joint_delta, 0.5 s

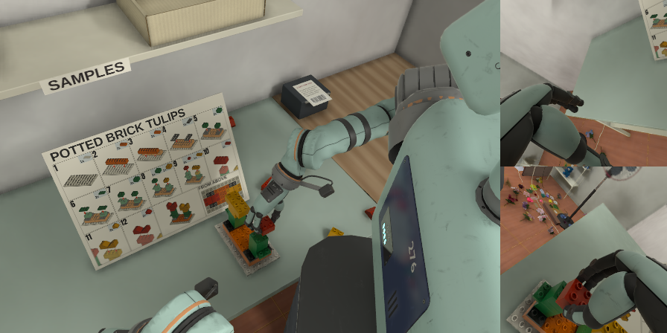R joints -21 52 -17 138 57 -66 16, 238 -230 895, -2 0 -100, 75 66 -2, 26, tips 13 20 104, 20 59 105, 5 58 105. L joints 71 57 -74 136 78 -108 130, 386 123 1053, 0 0 -100, -100 0 0, 81, tips 13 10 103, 18 -89 104, 3 -90 105. Torso joints 349. Base. Camera 226 253 1630, 7 -66 -75, -99 -16 4

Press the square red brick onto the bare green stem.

R511487481492493498487486t503525491i498486496m499486495 L498500499499498501499500 B500500500
